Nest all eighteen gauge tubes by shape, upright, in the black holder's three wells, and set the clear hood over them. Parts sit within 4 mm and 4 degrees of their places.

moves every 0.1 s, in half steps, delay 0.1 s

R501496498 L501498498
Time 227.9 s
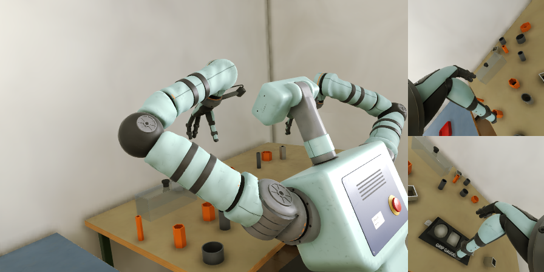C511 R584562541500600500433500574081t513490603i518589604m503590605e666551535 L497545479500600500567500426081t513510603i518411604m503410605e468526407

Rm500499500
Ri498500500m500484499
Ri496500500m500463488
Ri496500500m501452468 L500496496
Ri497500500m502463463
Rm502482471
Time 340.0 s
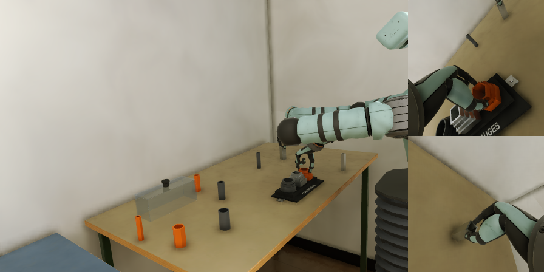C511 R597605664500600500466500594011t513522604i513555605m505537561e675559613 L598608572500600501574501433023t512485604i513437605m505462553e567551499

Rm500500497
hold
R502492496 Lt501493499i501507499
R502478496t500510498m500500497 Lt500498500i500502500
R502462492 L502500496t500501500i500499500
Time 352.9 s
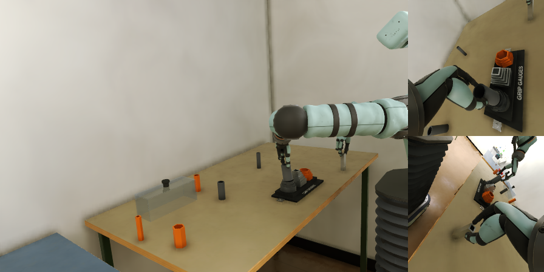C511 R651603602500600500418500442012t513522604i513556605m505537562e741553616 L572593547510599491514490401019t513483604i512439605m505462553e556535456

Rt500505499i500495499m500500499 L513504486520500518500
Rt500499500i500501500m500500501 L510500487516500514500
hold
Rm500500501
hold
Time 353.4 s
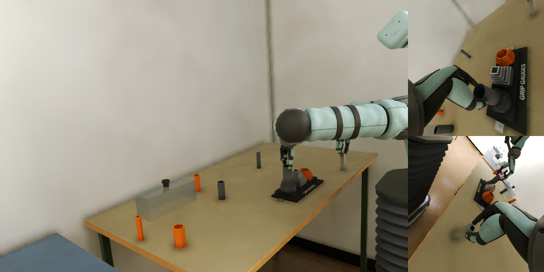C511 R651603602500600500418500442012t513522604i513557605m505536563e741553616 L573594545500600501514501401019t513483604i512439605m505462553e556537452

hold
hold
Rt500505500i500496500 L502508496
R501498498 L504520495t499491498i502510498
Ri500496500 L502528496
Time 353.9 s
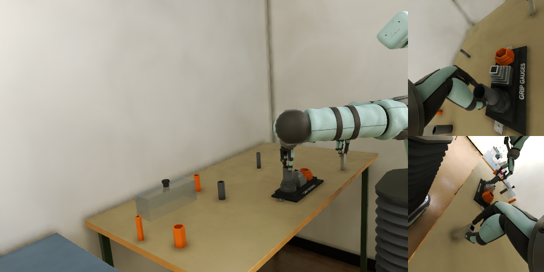C511 R651603602500600500418500442011t513523604i513556605m505536563e741553616 L573596545500600501514501401019t513483604i512439605m505462553e556537452

Rt500504500i500495500 L501532498t499492499i501509499
Rt500503500 L502532496502500501500t500492499i501509498
Rt500501500i500495500 L503528495t501492499
Rt500503499i500497499m500500499 L502518496
Rt501507498i501493498m500500497 L501510498i501508499
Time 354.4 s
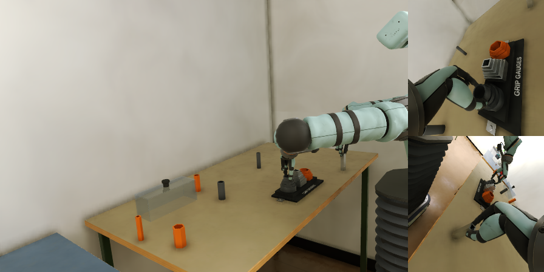C511 R651603602500600500418500442006t513526605i513552606m505536563e741553616 L574605545500600501514501401020t512483604i513440605m505462553e556543452

Rt501508497 L501502498
Rt501509498i501492498m500500497
Rm500500497
hold
R501494498i501492497m500500497 Lt501494499i500506499
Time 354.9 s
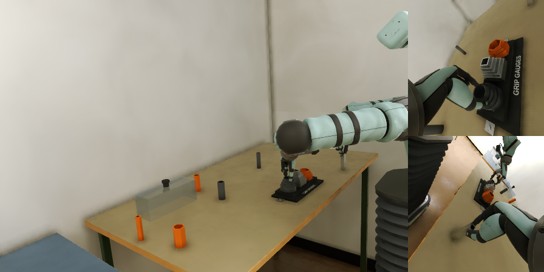C511 R651603602500600500418500442004t513527604i513551606m505537558e741553616 L574605545500600501514501401020t512483604i513440605m505462553e556544452

R501480498 L501500498t500498500i500502500
R497460496 Lt500501500i500499500
R483444490500498500500m500500498 Lt500501500
R462432482 L501498498t500502500i500498500
R442432473500496496500 L501484498t500502500i500497500
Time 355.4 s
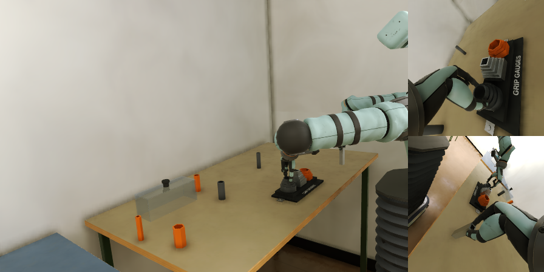C511 R648594601500600500419500442004t513527605i513551605m506537556e739550617 L574606545500600501514501401022t512485605i513439605m505462553e556544452

R424436464498494495500m500500498 L499468497t500506500i500493500m500500501
R414446457498494495500 L496464494500498500500t500504500m500501505
R411456454500494496500 L494470490t501503500m500502506
R410462451500492496500 L484478486500498500500m500501506
R410468447500492496500 L474484476500494500500t501500500m500500505
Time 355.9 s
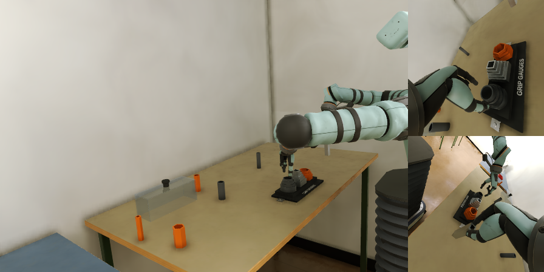C511 R626580590506600499422504437004t513527605i513551605m506537553e712550623 L572599544500600501515501401029t512490605i513432605m505464558e556540450

R409476444500492496500 L451490459500490500500
R410482442500492496500 L429494444500486500500m500500503
R410486438500492496500 L420496436500482500500
R411490436500492496500 L418498435500482500500
R414494433500492496500 L418498435499482502500
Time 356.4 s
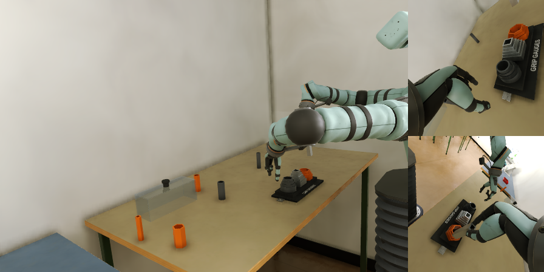C511 R600575574513599500428509431004t513527605i513551605m506537553e679546617 L555598530500600501527501404029t513490605i513432605m505464562e559535437

R421498434500492496500 L420496436499482502500e517476464
R438504444500494496500 L419496437500482500500
R456508457499496497500 L419496437500480500500
R474514475 L421496438497480501500
R490514489 L421496438497480501500
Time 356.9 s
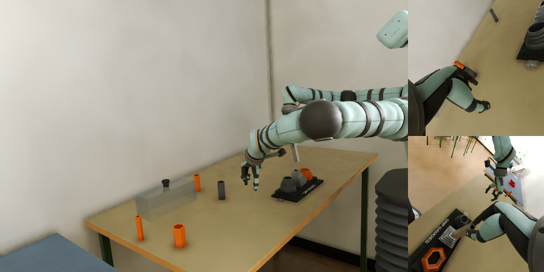C511 R582576559519598501434514426004t513527605i513551605m506537553e656543602 L531598512500600501544501410029t513490605i513432605m505464563e564529426

R497514496499500502500 L421496438499480502500
R500510500 L420496436499480502500
R503510499 L420496436499480502500
R503510499 L421496438499480502500
R504506500 L421496438500482500500
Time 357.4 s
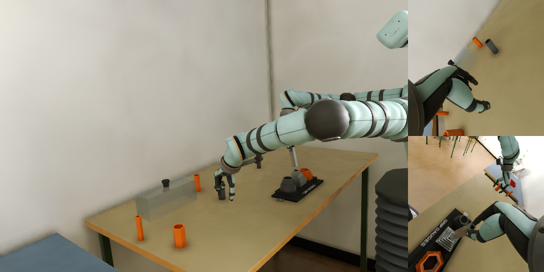C511 R581580558519598501434513426004t513527605i513551605m506537553e654546600 L508598494500600501561501420029t513490605i513432605m505464563e567529422

L419496437500482500500
L419496437499482502500
L421496438497482501500
L421496438497482501500
R502496501 L424498440498482504500e476532546
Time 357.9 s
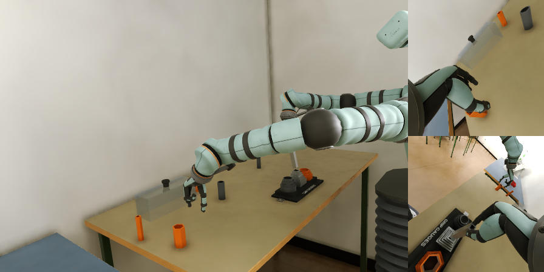C511 R581581558518598501433513426004t513527605i513551605m506537553e655547600 L485597476501600500573499432029t513490605i513432605m505464563e564534426

L445504456498488504500
L468508474499492502500
L486510487
L495510496
L501508498
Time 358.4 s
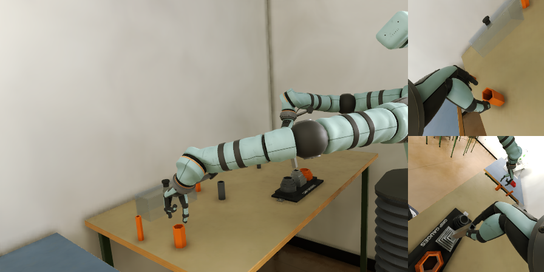C511 R581581558518598500433513426004t513527605i513551605m506537553e655547600 L473600467501600500579500438029t513490605i513432605m505464563e560541434

L504508502
hold
hold
hold
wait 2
R506496501 L508494502
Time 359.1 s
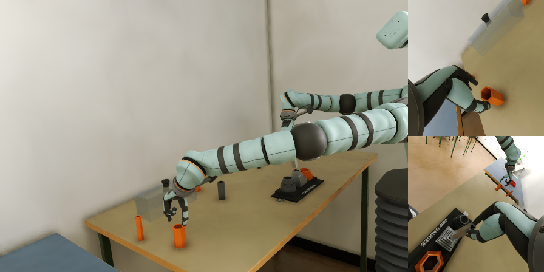C511 R581581558518598500433513426004t513527605i513551605m506537553e655547600 L473602467500600500579500438029t513490605i513432605m505464563e560543435

hold
R504498502
hold
hold
R506504501501498498500 L505510503t500498500i500502500
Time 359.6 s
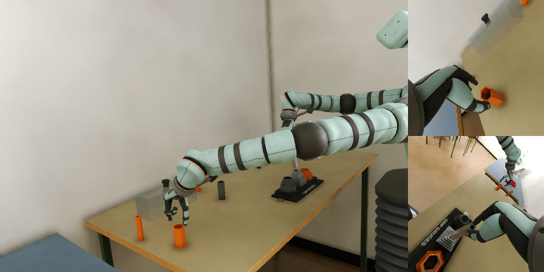C511 R581581558518598500433513426004t513527605i513551605m506537553e655547600 L473602467500600500579500438029t513490605i513432605m505464563e560542435

R507510503500498496500 L507524503500502500500t500497500i500503500
R505508503 L505522503t500493499i500507499m500500498
R503504499 L504512500t500499500i500501500m500499500
R503502499
R503502499 L504496500m500500501
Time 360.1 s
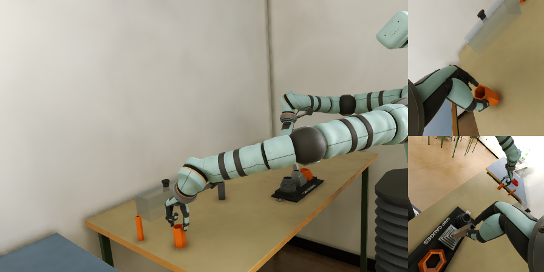C511 R582583558521598501434514426004t513527605i513551605m506537553e655548600 L473607468500600500578500438023t513485604i513437605m505464561e560546436

R503502499 Lt500501500
R500502500
R500502500
R504502500501500503500
R513500502499500511500
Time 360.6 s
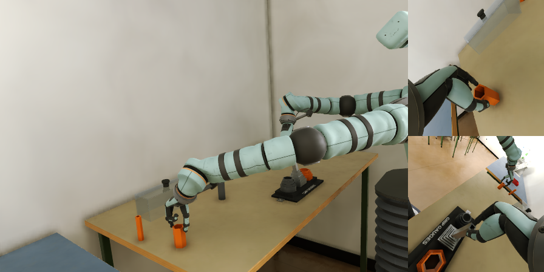C511 R581585558521598501434514426004t513527605i513551605m506537553e654549600 L473608468500600500578500438026t513487604i513434605m505463563e560546436

R520496500500500520500
R523496502500500524500
R522498501499500522500t500509497i501493498m500501499
R513498500498500513500
R507496499
